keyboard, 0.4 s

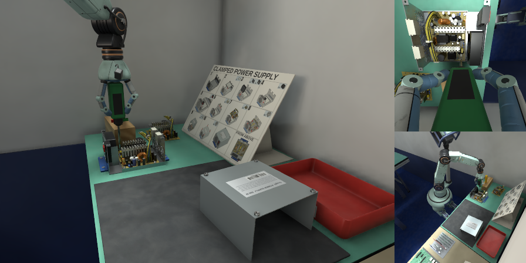R -244 188 774, 1 100 -2, -100 1 9, 40, tips 0 -28 145, 26 16 146, -21 14 145. Base. Camera 330, 0 31 95, 100 -1 0

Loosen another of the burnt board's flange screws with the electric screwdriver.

> f5 x15
